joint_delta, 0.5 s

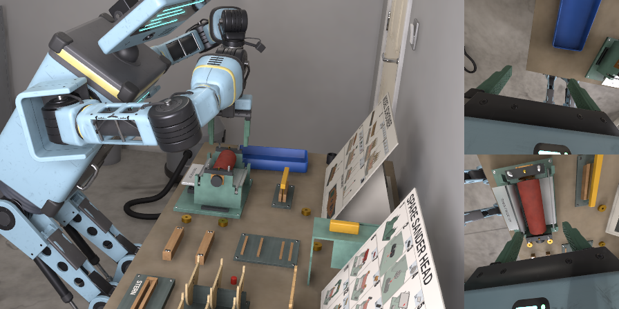R joints 134 27 -79 108 104 -101 -11, 447 -82 175, 2 0 -100, 100 8 2, 79. L joints 141 63 -78 125 -66 108 -113, 386 281 211, 0 0 -100, 0 -100 0, 110. Torso joints 316. Base. Camera 699 -1559 752, -15 91 -38, 98 18 4

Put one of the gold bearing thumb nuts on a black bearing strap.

R413695480575416528313484 L500500500500500501500500 B500500500
